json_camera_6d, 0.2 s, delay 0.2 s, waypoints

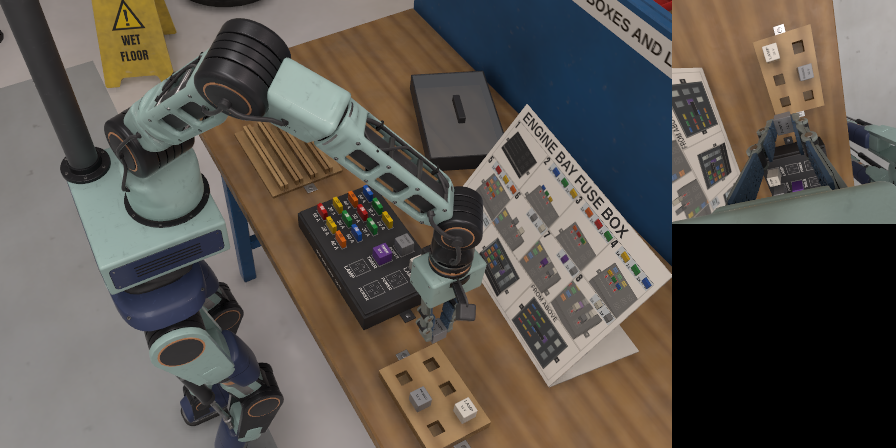R 168 168 1183, 0 63 78, -89 36 -28, 27. Base. Camera 1156, -1 -63 -78
{"arm": {"position": [0.168, 0.168, 1.183], "rotation": [0.455, 0.693, -0.559, -0.890, 0.357, -0.282], "gripper": 0.027}, "base": [0.000, 0.000, 0.000]}

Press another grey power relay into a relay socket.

{"arm": {"position": [0.138, 0.098, 1.239], "rotation": [0.453, 0.700, -0.552, -0.891, 0.354, -0.283], "gripper": 0.002}, "base": [0.000, 0.000, 0.000]}
